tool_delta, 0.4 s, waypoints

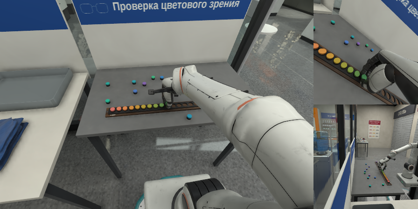R 58 521 494, 0 100 4, -11 -4 99, 15, tips 20 48 176, 34 83 178, 9 85 178, -15 61 79, -31 60 72. Base. Camera 564, 0 73 68, 100 0 0

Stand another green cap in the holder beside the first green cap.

R501499506500500500485t501507499i499497499m500497499r500501500l501500501 B500500500
